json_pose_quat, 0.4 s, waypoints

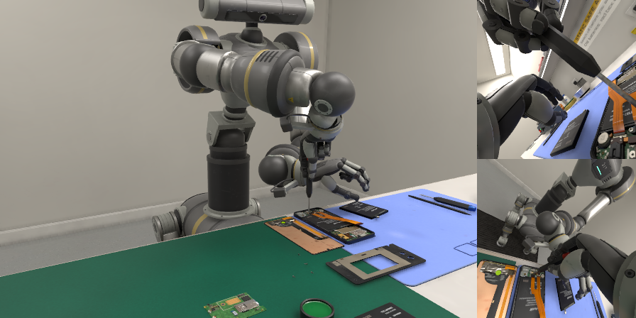R 674 -138 96, -6 11 -99, -90 42 10, 0, tips 13 33 104, 22 47 106, 5 46 105, -8 36 47, -19 35 43. L 704 -29 50, 63 53 -56, -52 -25 -82, 19, tips 13 -24 104, 20 -55 105, 6 -55 105, -8 -34 56, -18 -32 50. Camera 1250 -619 298, -86 46 -23, 48 88 0
{"right": {"position": [0.674, -0.138, 0.096], "rotation": [0.005, -0.535, 0.842, 0.061], "gripper": 0.000, "thumb": [0.013, 0.033, 0.104], "index": [0.022, 0.047, 0.106], "middle": [0.005, 0.046, 0.105], "ring": [-0.008, 0.036, 0.047], "little": [-0.019, 0.035, 0.043]}, "left": {"position": [0.704, -0.029, 0.050], "rotation": [0.436, -0.773, 0.430, -0.167], "gripper": 0.019, "thumb": [0.013, -0.024, 0.104], "index": [0.020, -0.055, 0.105], "middle": [0.006, -0.055, 0.105], "ring": [-0.008, -0.034, 0.056], "little": [-0.018, -0.032, 0.050]}}

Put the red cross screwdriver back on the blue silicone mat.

{"right": {"position": [0.674, -0.138, 0.093], "rotation": [0.006, -0.530, 0.846, 0.061], "gripper": 0.001, "thumb": [0.014, 0.046, 0.099], "index": [0.019, 0.037, 0.102], "middle": [0.004, 0.040, 0.102], "little": [-0.018, 0.035, 0.043]}, "left": {"position": [0.705, -0.029, 0.050], "rotation": [0.432, -0.775, 0.430, -0.166], "gripper": 0.020, "thumb": [0.013, -0.023, 0.104], "index": [0.021, -0.055, 0.105], "ring": [-0.008, -0.034, 0.055]}}
